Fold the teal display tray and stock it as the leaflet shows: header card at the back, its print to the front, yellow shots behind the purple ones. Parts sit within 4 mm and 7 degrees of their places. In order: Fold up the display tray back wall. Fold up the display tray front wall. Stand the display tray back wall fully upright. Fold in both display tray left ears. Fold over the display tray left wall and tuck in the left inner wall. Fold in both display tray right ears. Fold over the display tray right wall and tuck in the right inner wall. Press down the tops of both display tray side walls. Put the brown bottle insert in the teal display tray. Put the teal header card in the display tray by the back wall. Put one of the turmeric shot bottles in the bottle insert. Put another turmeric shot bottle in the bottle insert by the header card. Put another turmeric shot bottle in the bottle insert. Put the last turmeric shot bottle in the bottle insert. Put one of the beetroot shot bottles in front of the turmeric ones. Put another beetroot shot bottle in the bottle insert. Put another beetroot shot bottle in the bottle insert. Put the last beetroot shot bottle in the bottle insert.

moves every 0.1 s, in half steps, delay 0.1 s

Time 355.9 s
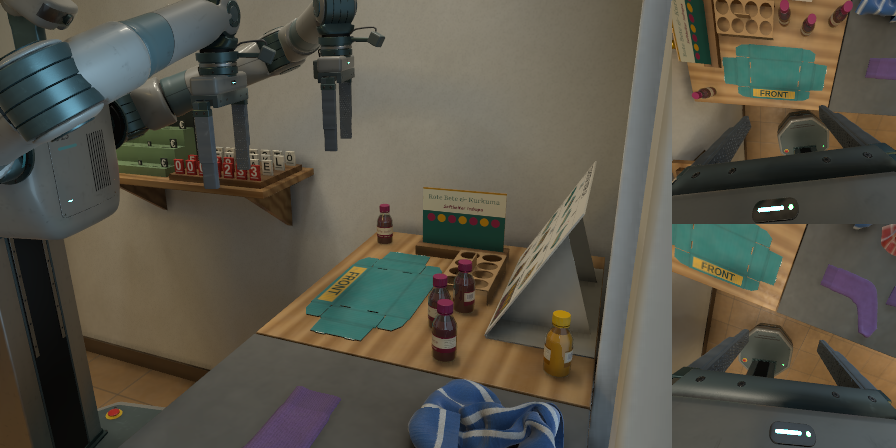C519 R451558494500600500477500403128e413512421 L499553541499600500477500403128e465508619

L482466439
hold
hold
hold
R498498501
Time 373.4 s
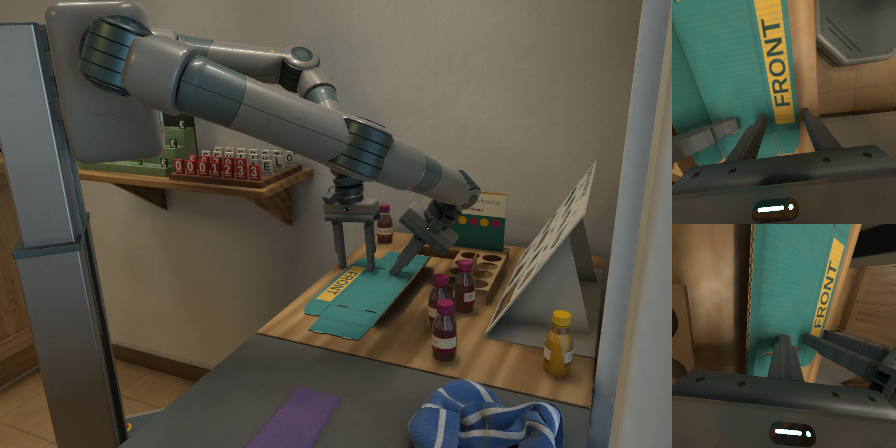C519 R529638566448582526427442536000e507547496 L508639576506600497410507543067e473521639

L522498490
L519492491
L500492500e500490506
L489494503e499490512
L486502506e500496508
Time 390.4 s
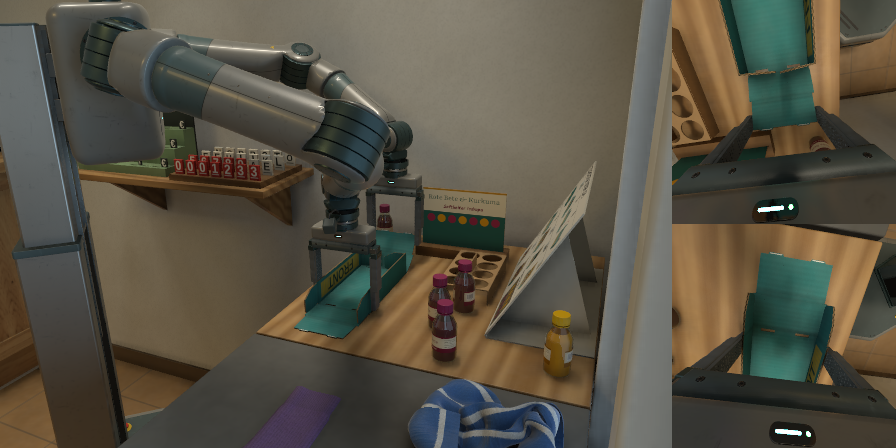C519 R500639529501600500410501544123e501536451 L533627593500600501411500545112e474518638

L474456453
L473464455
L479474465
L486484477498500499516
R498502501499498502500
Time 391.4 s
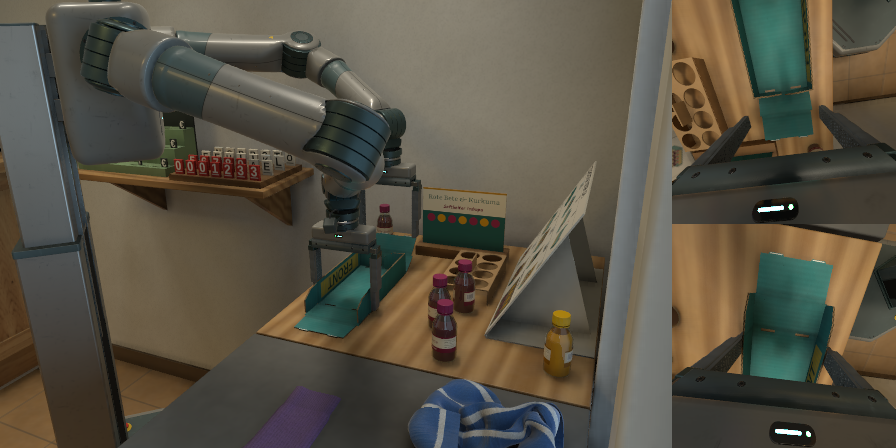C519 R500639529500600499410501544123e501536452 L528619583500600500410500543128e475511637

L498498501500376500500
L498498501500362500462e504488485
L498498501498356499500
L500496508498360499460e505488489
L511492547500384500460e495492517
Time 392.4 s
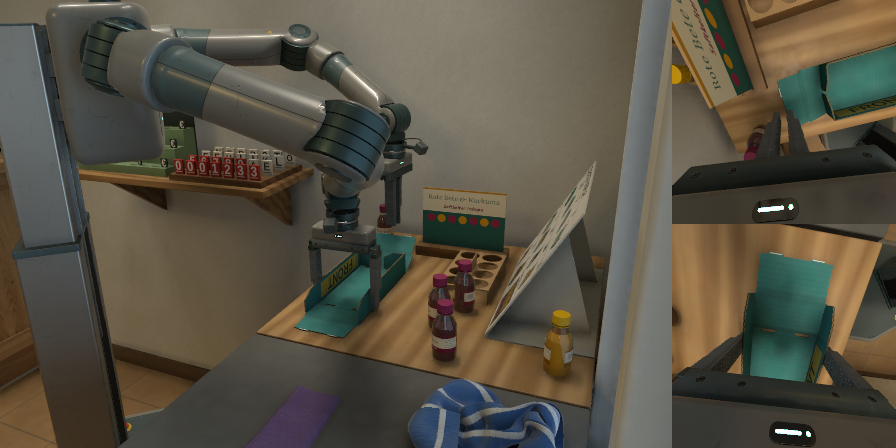C519 R500639529501600500410501544123e501536452 L533618602500600500448500415013e473507643

Le500506500
L499498504
hold
hold
L501540504500496500500e499558498
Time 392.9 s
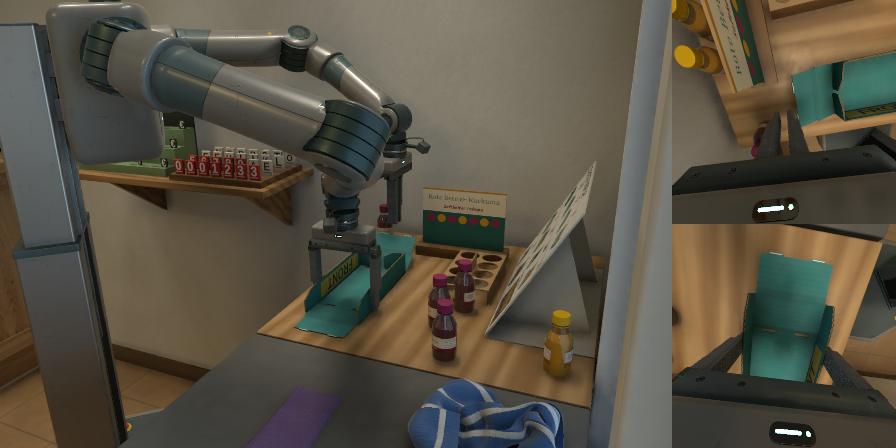C519 R500639529501600500410501543123e501536452 L534619605500600500452500412013e472507645

L500576506500494500500
L497586503
L495558496500496500500
L488508482
L482466468
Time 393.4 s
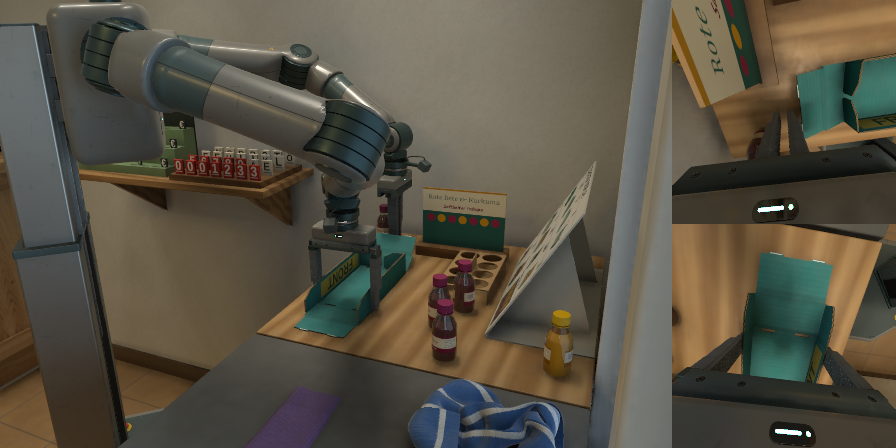C519 R500639529501600499410501544123e501536452 L534631606500600500455500411013e472519644

L483444464
L487440465500500500517
L491448466e506464487
L494454463500500500538
L490466454
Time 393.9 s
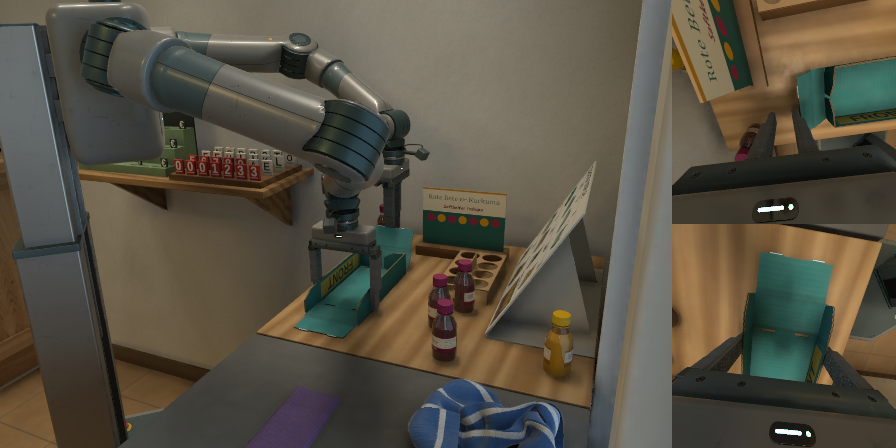C519 R500639529501600500410501544123e501536452 L532621599500600500455500411044e473512644

L487472444
L484478441
L482486441
L480490446
L478494452
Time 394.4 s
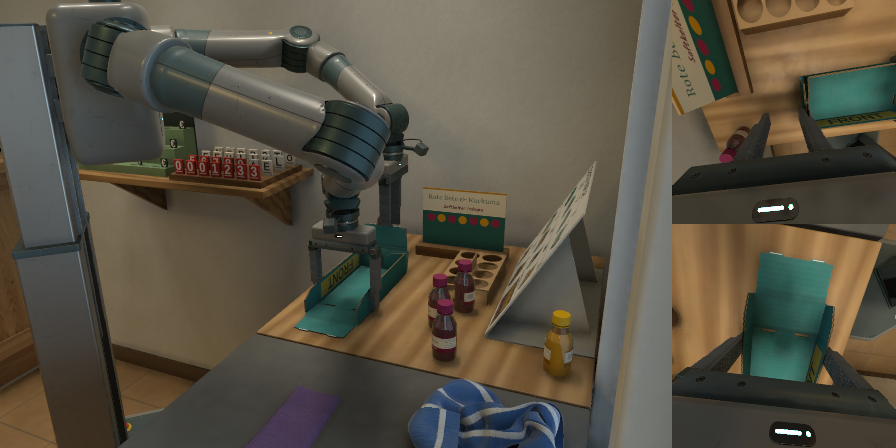C519 R500639529500600500410501544123e501536452 L530616587500600500455500411052e474508638

L479502458e505498474
L479512463
L482522470
L483528472
L485532479
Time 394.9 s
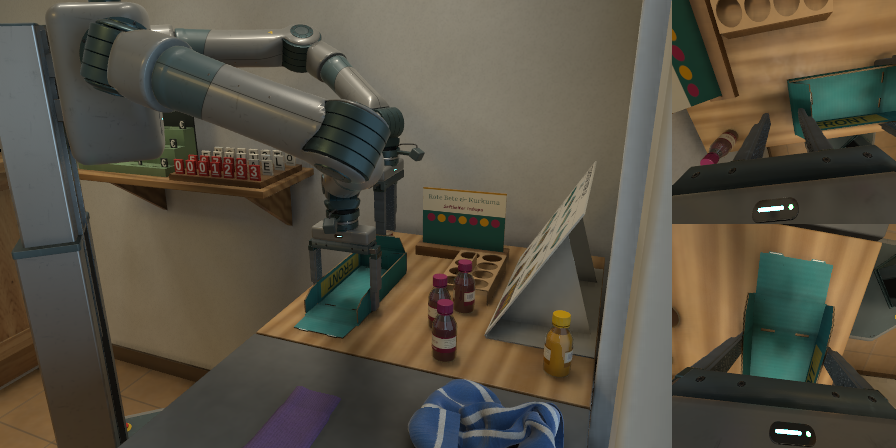C519 R500639529501600500410501544123e501536452 L526618579500600500455500411052e476507633

L490534485
L492534491
L493532494
L492530491
L491532489
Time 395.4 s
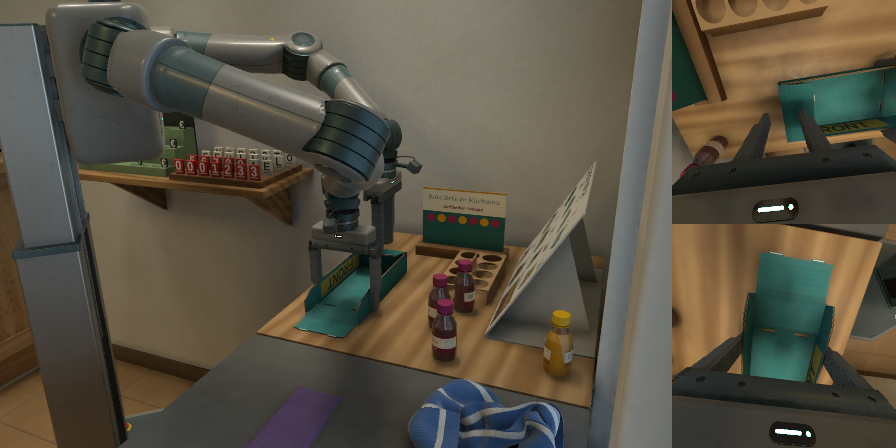C519 R500639529501600500410501544123e501536452 L524625575500600500455500411052e476512631

L491536487
L491540489500500500492e499530481
L494536498e501528484
L498530506500500500484
L501520511
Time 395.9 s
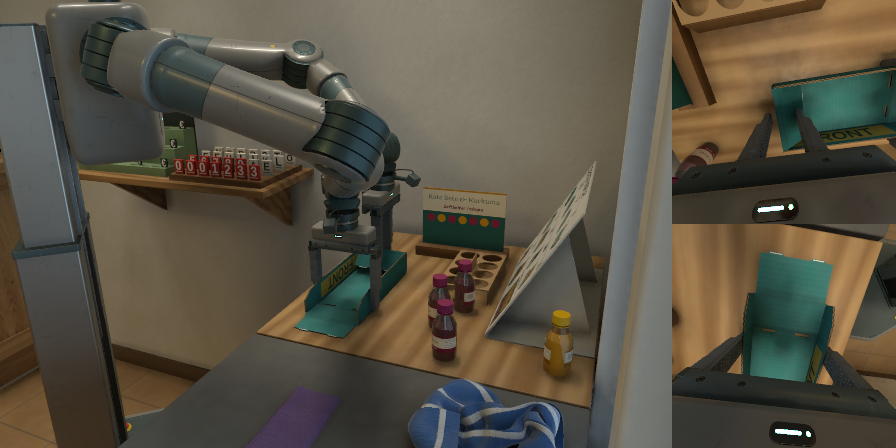C519 R500639529501600500410501544123e501536452 L523632573500600500455500411033e476517628

L504510514501500498500
hold
hold
hold
L499498504500500500477
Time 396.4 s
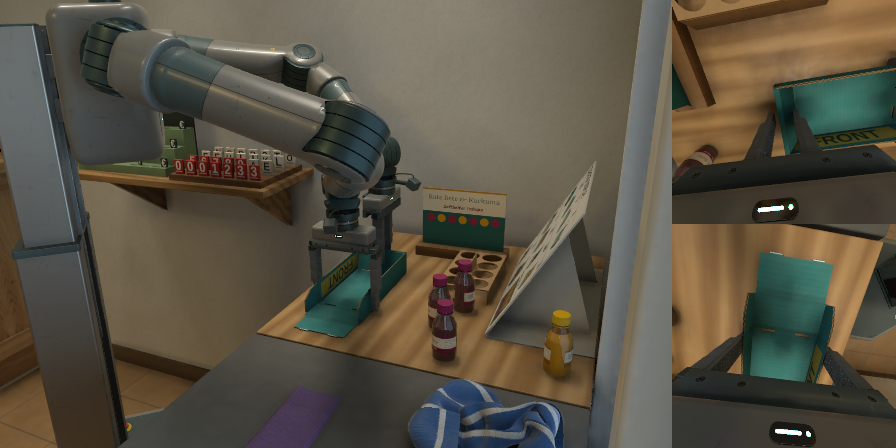C519 R500639529501600500410501544123e501536452 L524634575500600500455500411032e476519628

hold
hold
hold
hold
L498498501501500498497
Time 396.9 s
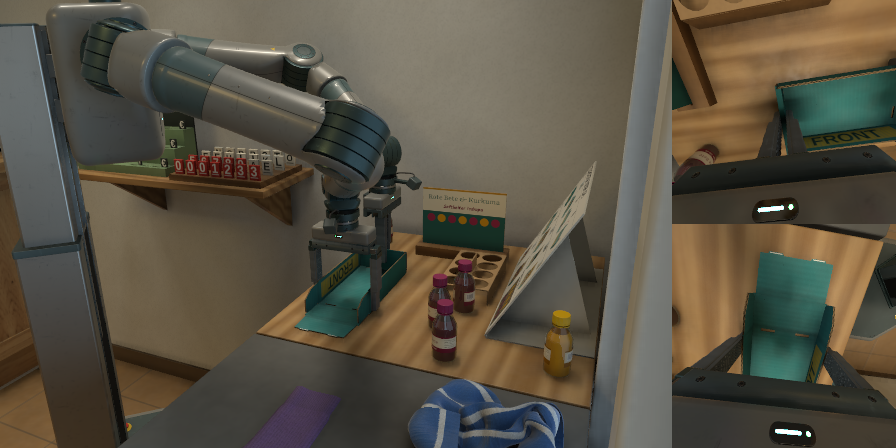C519 R500639529501600500410501544123e501536452 L524633575500600500455500411009e476519628

L499494504
hold
hold
L499502504
L499510502
L499518502500502500500
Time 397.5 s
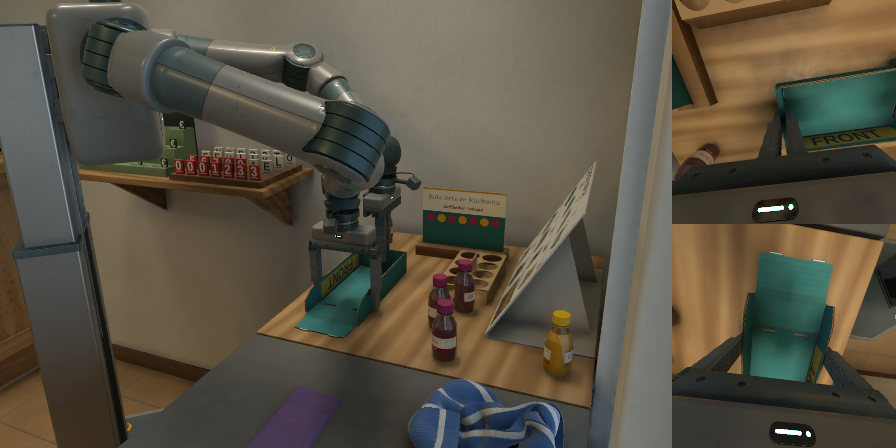C519 R500639529501600500410501544123e501536452 L524633575500600500455500411009e476519628

L499526502e495536494
L499536502e492548498
L499544504e492554498
L499542504500500500507
hold
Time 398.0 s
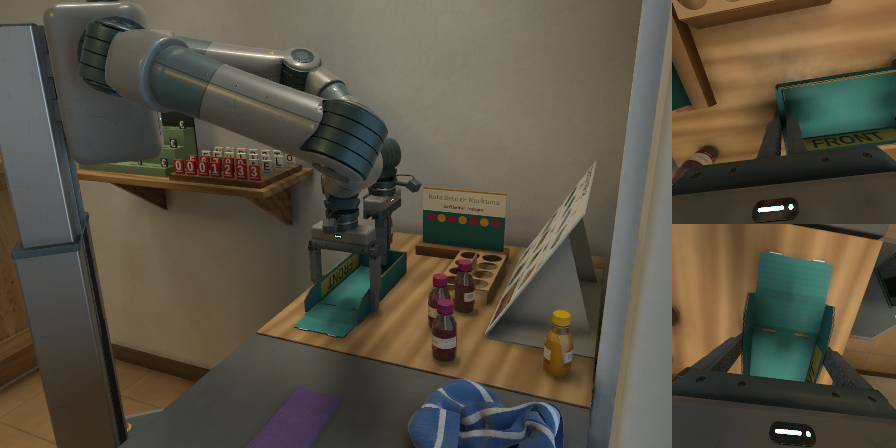C519 R500639529501600500410501544123e501536452 L524635575500600500455500411010e475522628

hold
hold
hold
hold
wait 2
R498500499499500502510 L494504505
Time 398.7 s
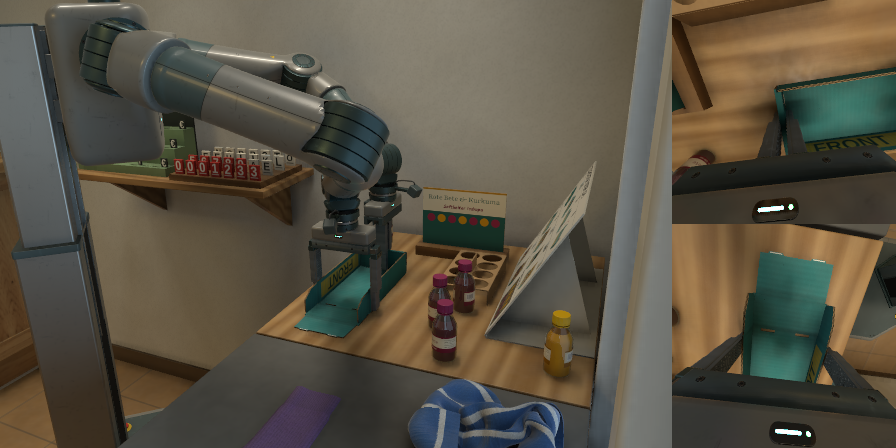C519 R500639529501600500410501544123e501536452 L525638575500600500455500411009e475525628

R495498494 L494500505500502500490
R484488477499502502500
R471476456e484478456 L495500503
R463474441500502500500
R463478439
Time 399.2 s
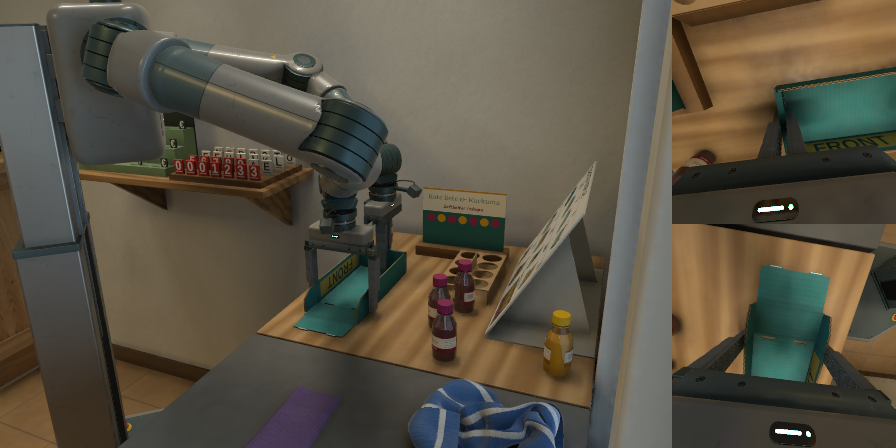C519 R498637524500600500410500545128e500535448 L525638575500600500455500411009e475525629

R475488457
R485494479
R493498494
hold
R498498499500500500460
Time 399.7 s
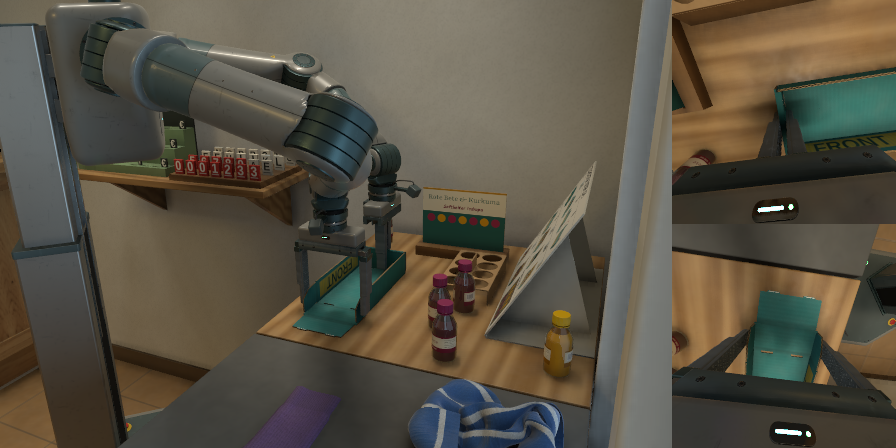C519 R494635518500600500411500545128e496532440 L524638575500600500455500411009e475525629

R498498499500500500460
R498498499500500500490
R498498501500500500490
R499498502500500500490
R499498502500500500490
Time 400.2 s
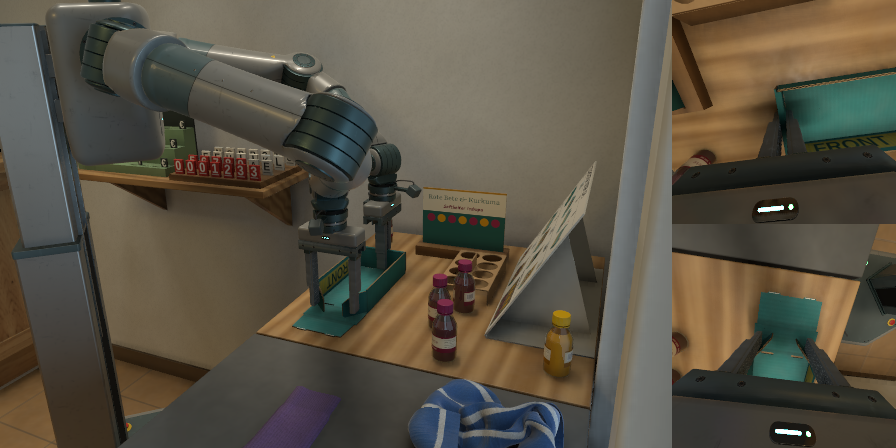C519 R494635517500600500411500545079e496532440 L524638576500600500454500411009e475525629

R499498504500500500490
R497498503500500500490
R498498501500500500490
R498498501500500500490
R500498506501500498497
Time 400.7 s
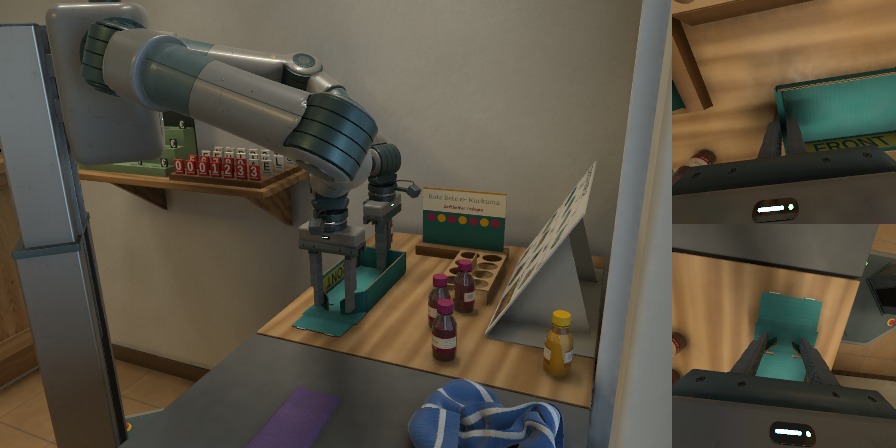C519 R494635517500600500411500545059e496532440 L524638576500600500454500411009e475525629

R513498529
R527498558
R537498575500500500500
R536498579
R527498560e528502556
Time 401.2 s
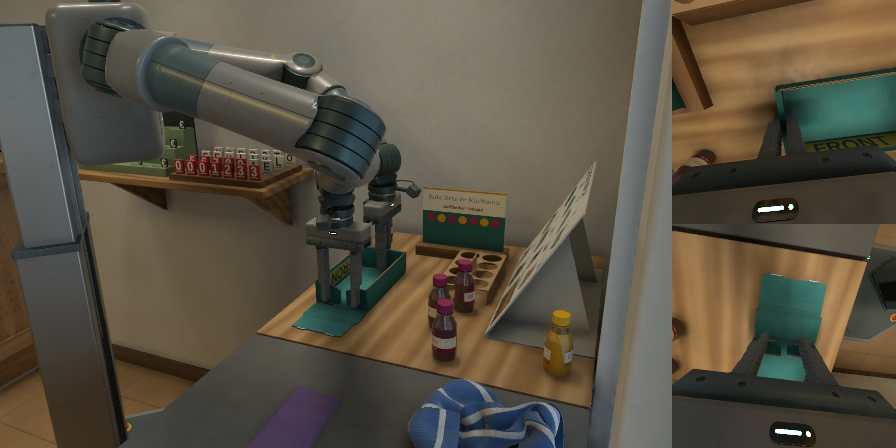C519 R498635525500600500411500545058e499533446 L524638576500600500454500411009e475525629

R517496536501500498522
R508496517
hold
hold
R499498504500500500490
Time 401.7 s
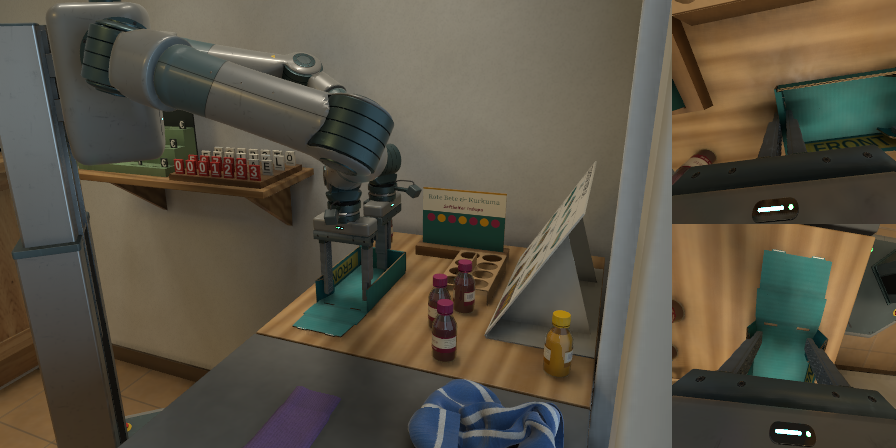C519 R501635531500600500411500545080e503534453 L524638576500600500455500411009e475525629

R499498504500500500490
R498498501500500500490
R498498501500500500490
R498498501500500500490
R498498501500500500490
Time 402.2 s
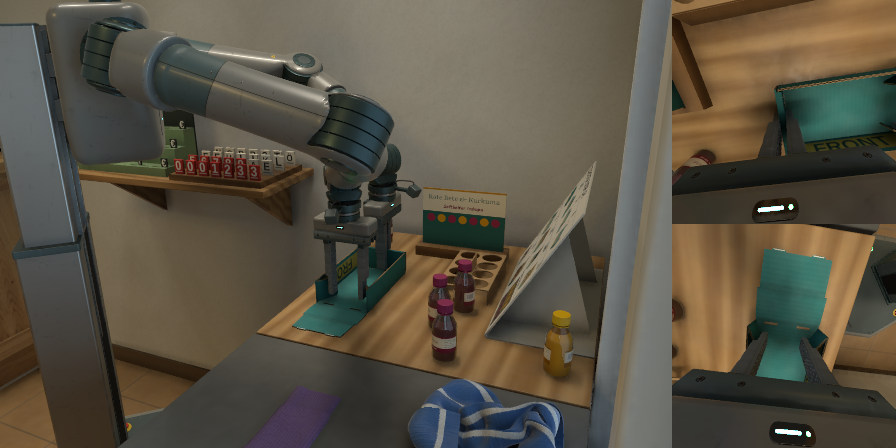C519 R501635532500600500411500545054e503534454 L524638576500600500455500411009e475525629

hold
hold
R495498494
R481498465
R464498431
R447498402
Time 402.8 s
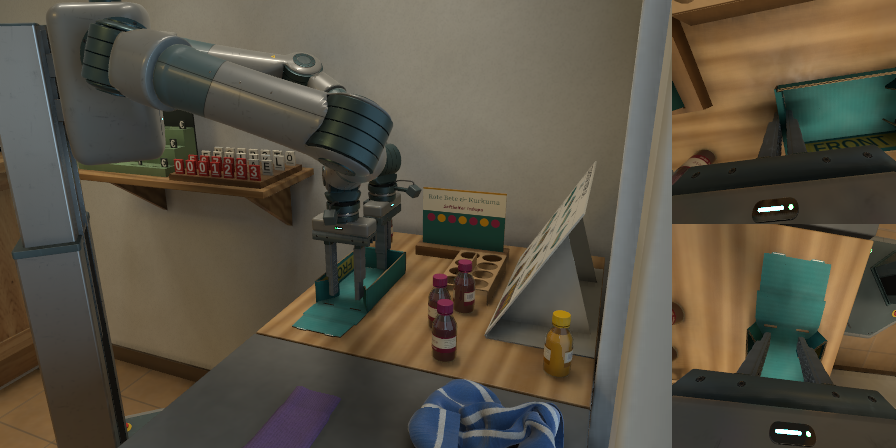C519 R500635529500600500411500545049e502534452 L524638575500600500454500411009e475525629

R440496389
R443498396
R451500411500500500540e448482421
R464506436500500500540
R477510458500500500540
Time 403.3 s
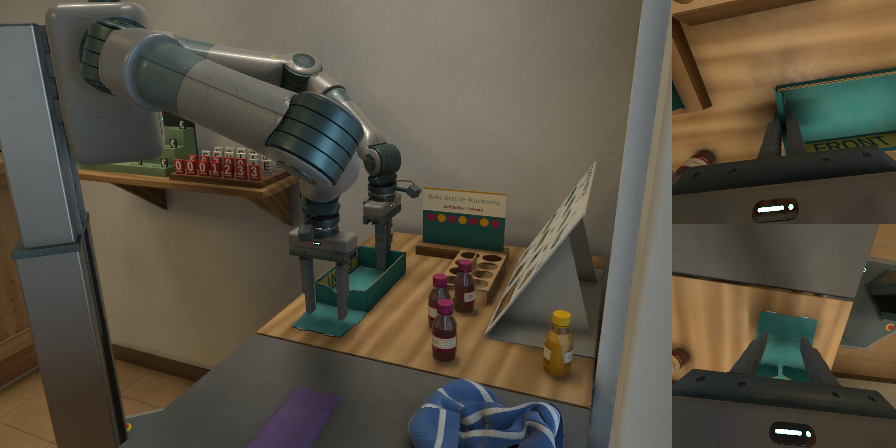C519 R489635508500600500411500545076e491531433 L524638575500600500454500411009e475525629

R487522480500500500539
R492530491
R497526497
R498518499
hold
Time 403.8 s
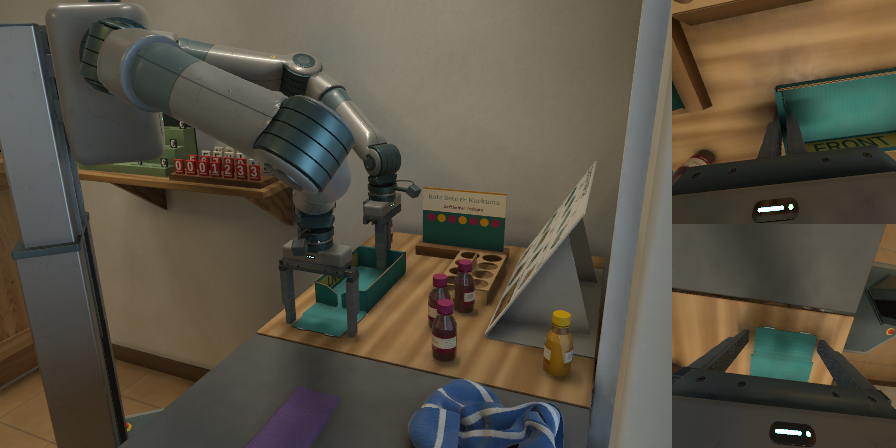C519 R487640504500600501411500545128e488532429 L524638575500600500454500411009e475525629

hold
hold
R498504501500500500482
hold
hold
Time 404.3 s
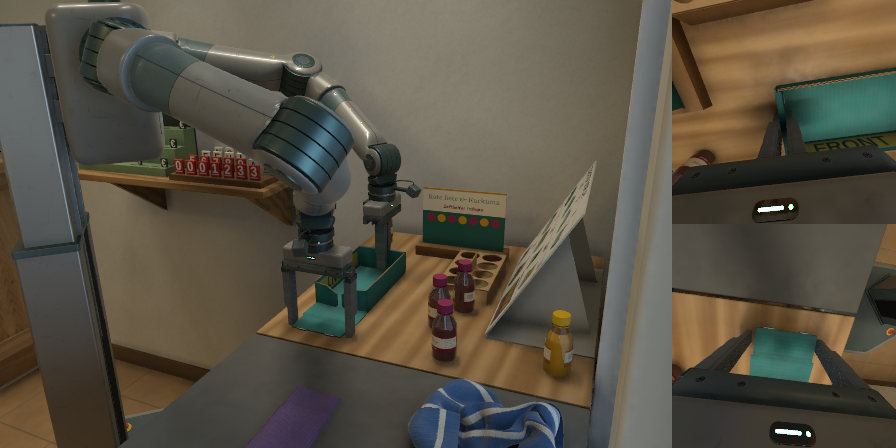C519 R487640504500600500411500545112e488532429 L524638575500600500455500411009e475525629

hold
hold
R499504502500500500497
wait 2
R499492502
R499480502 L498500501500500500500
R501466504
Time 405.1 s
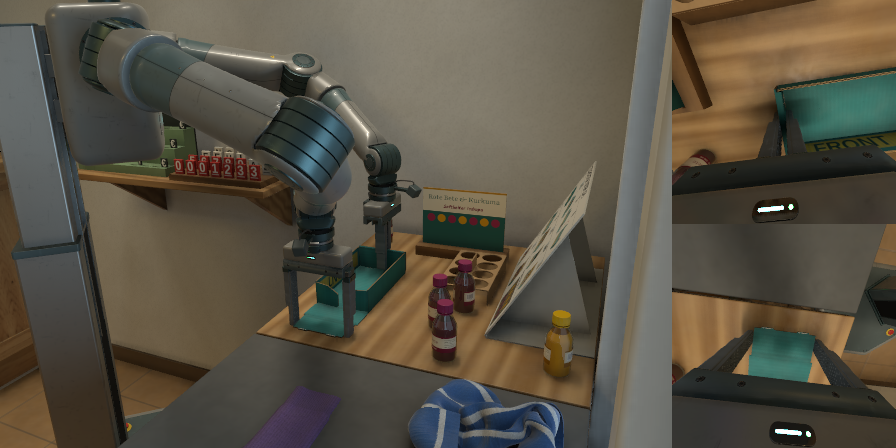C519 R487640504500600500411500545112e488532429 L524638575500600500455500411009e475525629

R502458507
R503452511
R505448518
R509444526e517474513
R513442533
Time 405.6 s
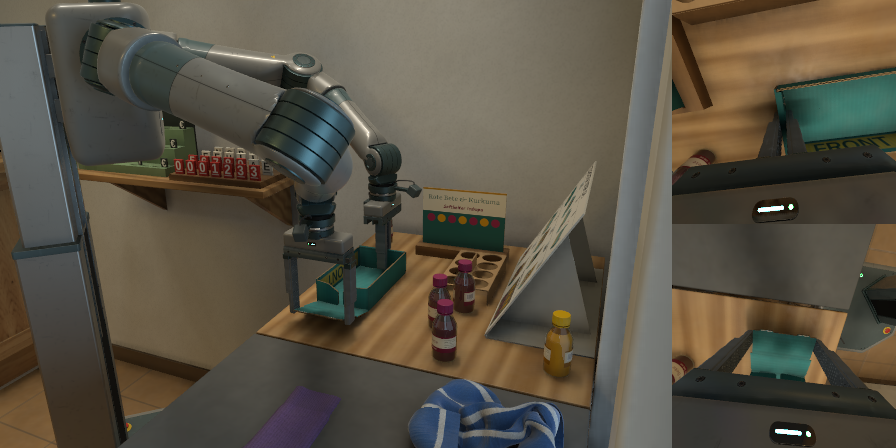C519 R488632505500600500411500545112e488529428 L524638576500600499455499411009e475525629

R518444540
R521448543
R522454548
R522462548
R516472538
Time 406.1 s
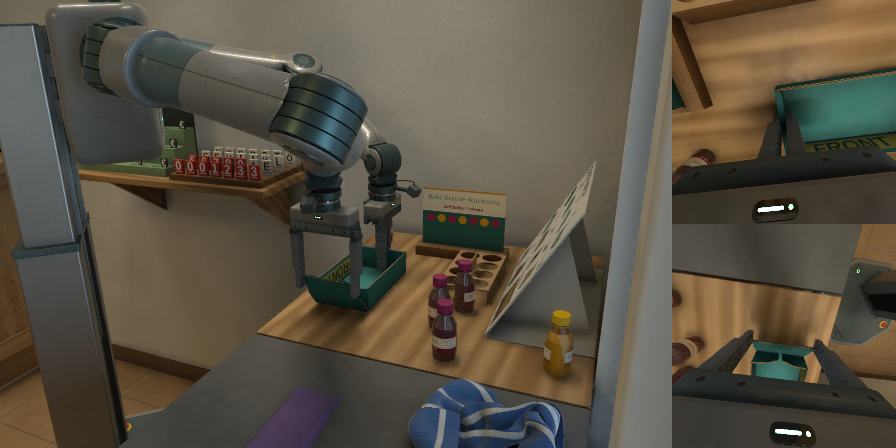C519 R491622512500600500411500545112e493525433 L524638576500600500455500411009e475525629

R509484526501500498516
hold
hold
R499498502500500500500
R498498501500492500500
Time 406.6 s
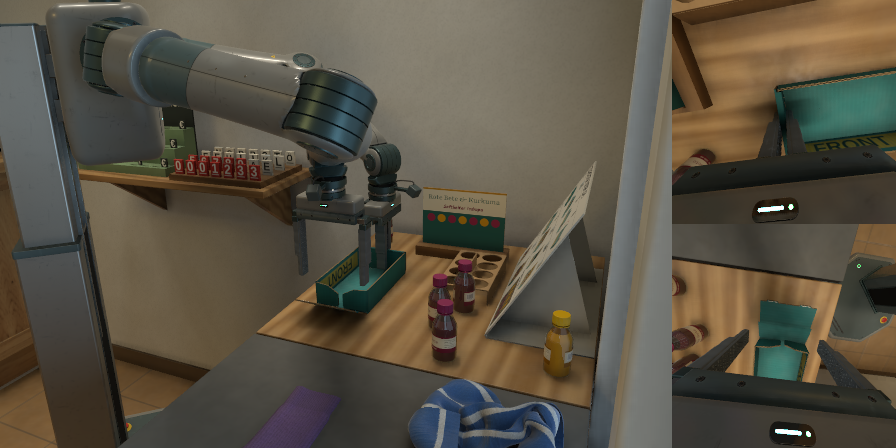C519 R494619517500600500411500545128e496524437 L524638576500600500455500411009e475525629

R498498501500454500500e507486506
R498498501500410500500
R498498501500376500500
R498498501498362499462e514472510
R498498499498356499500
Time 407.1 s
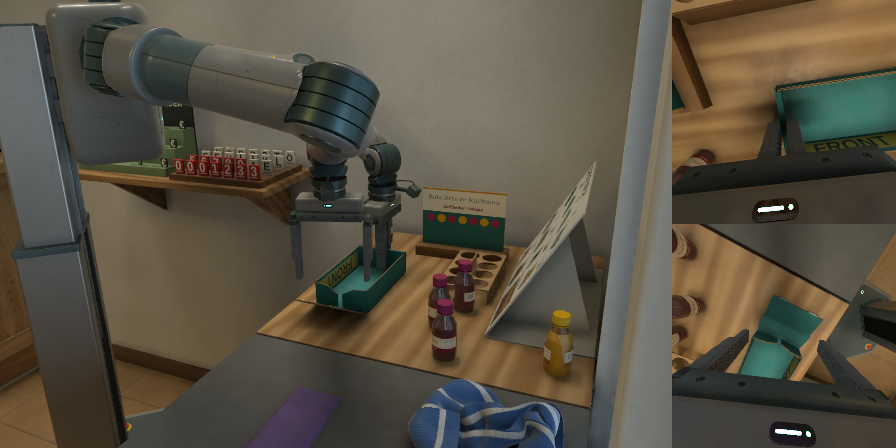C519 R494619518500600500400500507128e497521438 L524638575500600500455500411009e475525629

R495496494498360499460
R476492460500384500460e483472472
R458490421500414500460e453470426
R444496392500438500462
R440506391500450500500
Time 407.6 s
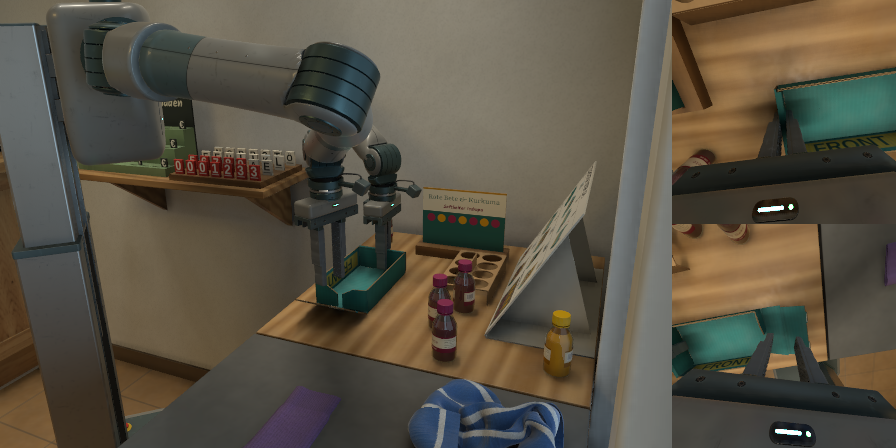C519 R491618512500600500433500426040e496516435 L524638576500600500455500411009e475525629

R456508423500466500500
R474504459
hold
hold
hold
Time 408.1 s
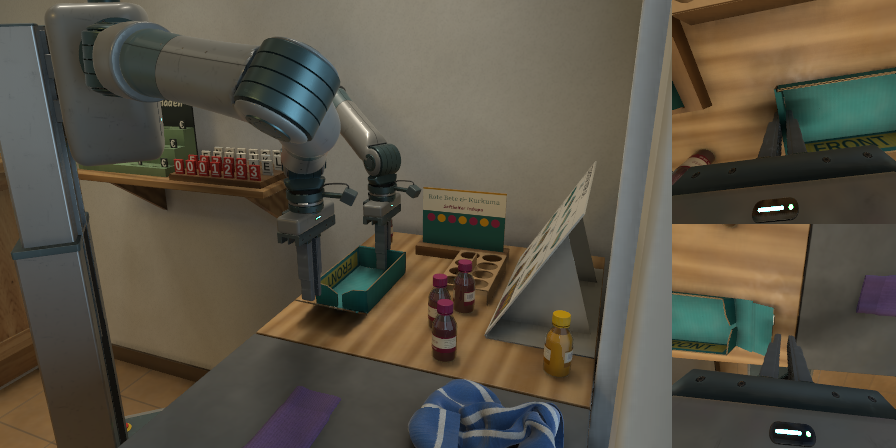C519 R484619497500600501452501412013e484514421 L524638575500600500455500411009e475525629

hold
R499538498498496499500
R497574497498492499500
R498582499e510552517
R500558506
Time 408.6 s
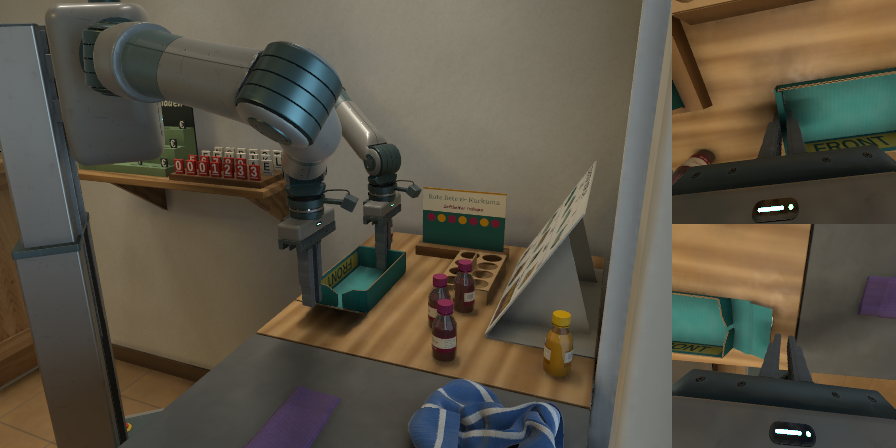C519 R484624497500600500453500412013e485517422 L524638575500600500455500411009e475525629

R507510519
R514470531
R517446536
R513442535500500500517
R513448533
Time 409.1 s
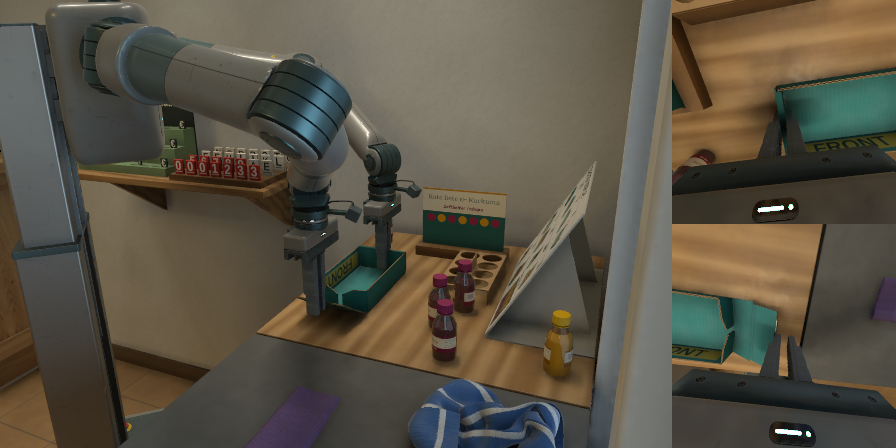C519 R486627501500600500455500411013e487520425 L524638576500600500455500411009e475525629

R515454535502500501529
R518464540500500500500
R524470548
R524478555
R526486555
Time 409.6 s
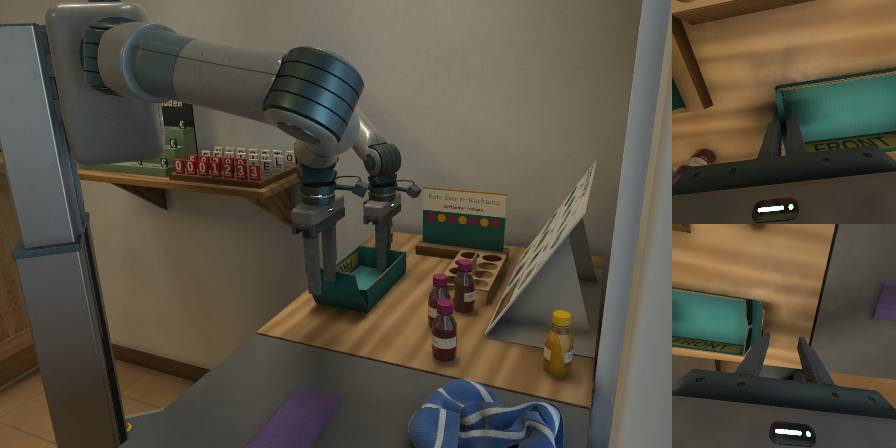C519 R489618508500600500455500411052e492517430 L524638576500600500455500411009e475525629

R524490553e538492550
R522494548
R519502543
R516512538
R513522533
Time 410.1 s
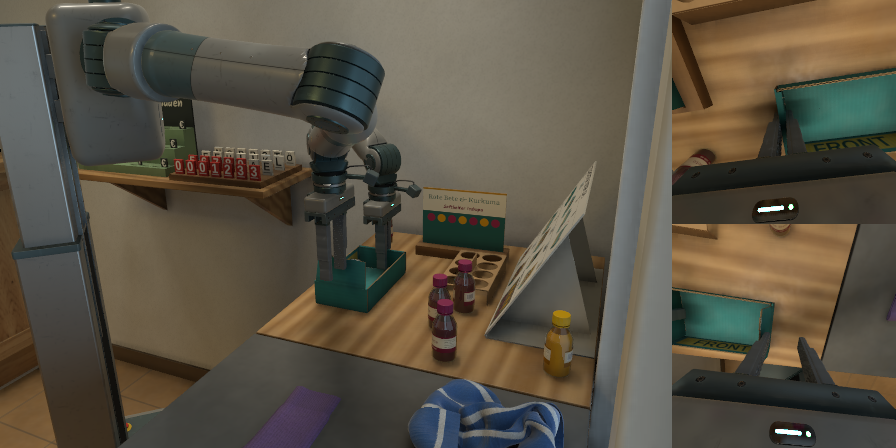C519 R494616518500600500455500411052e499516440 L524638576500600500455500411009e475525629

R513528529
R510530524
R507532519
R503532511
R502530509
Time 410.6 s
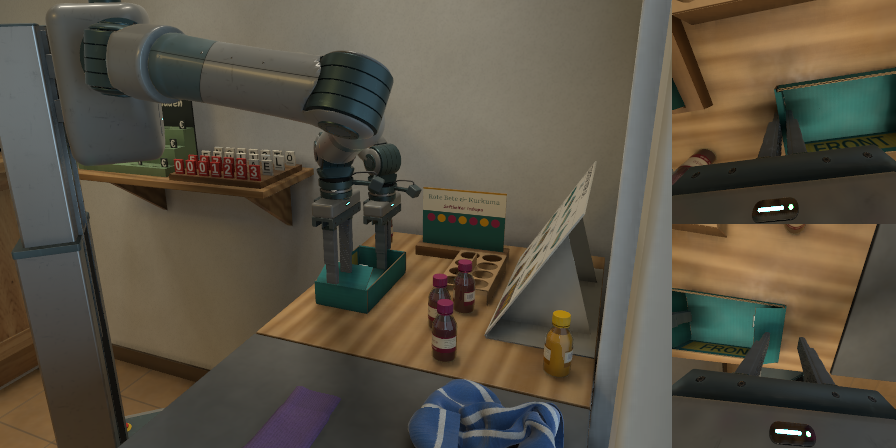C519 R497621524500600500455500411052e503520447 L524638576500600500455500411009e475525629

R504530509
R504532514
R506536516
R504538514500500500492
R501536504
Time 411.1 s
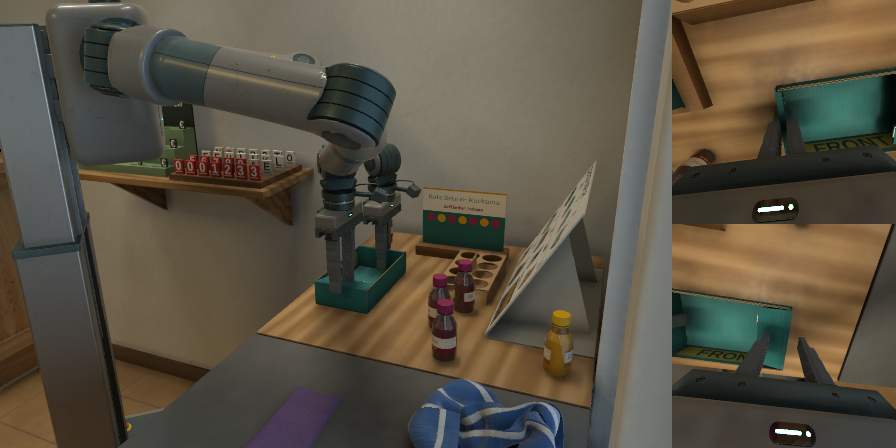C519 R499628526500600500455500411052e504524450 L524638576500600500455500411009e475525629

R497528497500500500480
R494518492
R491510489
hold
hold
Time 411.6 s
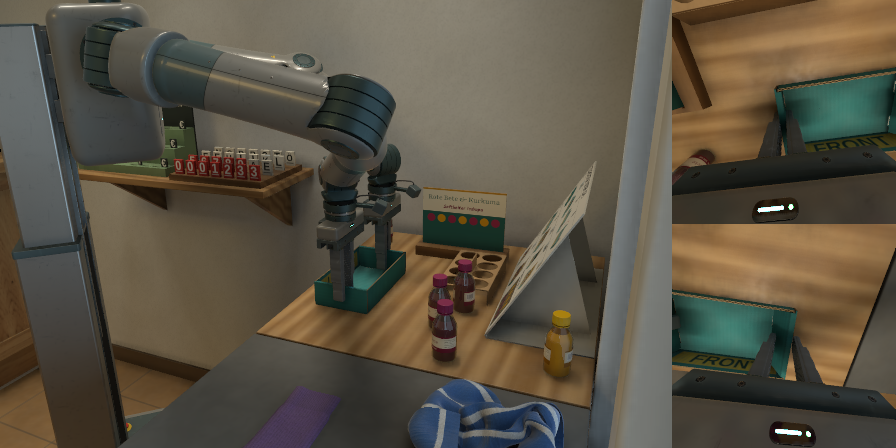C519 R499633526500600500455500411031e503527451 L524638575500600500455500411009e475525629

hold
R496500499498500499478
hold
hold
hold
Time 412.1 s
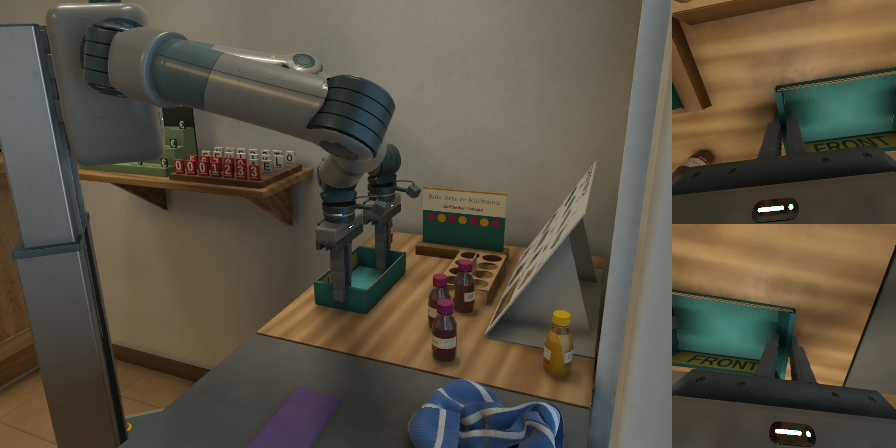C519 R498634526500600500455501411018e503527451 L524638575500600500455500411009e475525629

R498500499
R498496499
R498492499500500500497
R498492499
R498494499
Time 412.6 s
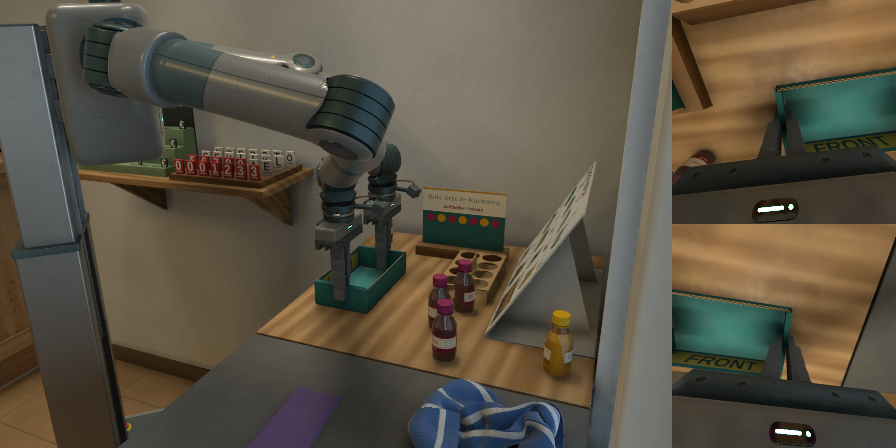C519 R498633525500600500455500411009e503527450 L524638575500600500455500411009e475525629

R496502499
R496510499e501502504
R496520499
R498526499
R498534499
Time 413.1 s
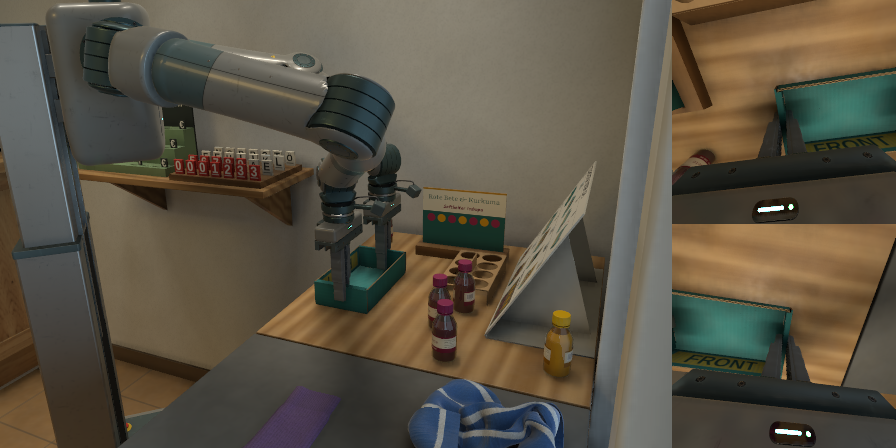C519 R498634525500600500455500411009e503527450 L524638575500600500455500411009e475525629

R498540499
hold
R496530499
hold
hold
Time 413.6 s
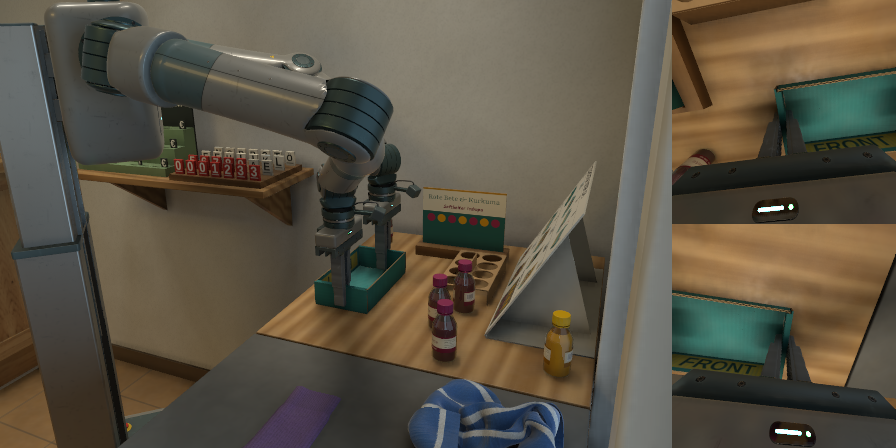C519 R498637525500600500455500411009e503528451 L524638576500600500455500411009e475525628

hold
hold
R496520499
hold
hold
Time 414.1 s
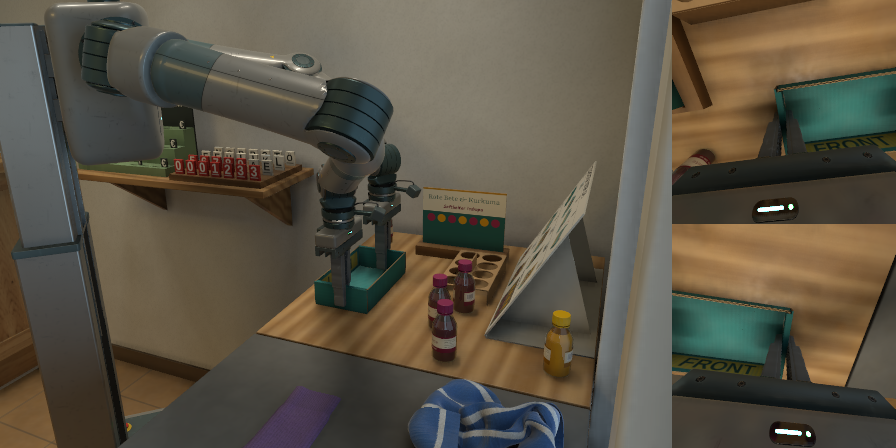C519 R498637525500600500455500411009e503529451 L524638576500600500455500411009e475525628

hold
hold
R496520499499500502511 L500498500500500500511
hold
hold
